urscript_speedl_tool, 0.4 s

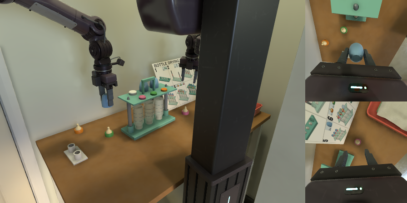R 193 346 1042, -4 99 13, 94 8 -34, 53. L -191 333 743, 0 100 1, 68 0 -73, 45. Base. Camera 556, -1 41 91, 100 1 0

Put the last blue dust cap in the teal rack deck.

speedl(in_tool([-0.001, 0.000, -0.001, 0.00, 0.00, 0.00]), a=5) # right
rq_move(131) # right
speedl(in_tool([0.124, -0.044, -0.088, 0.00, 0.00, 0.00]), a=5) # left
rq_move(173) # left
set_base([0.000, 0.000, 0.000])
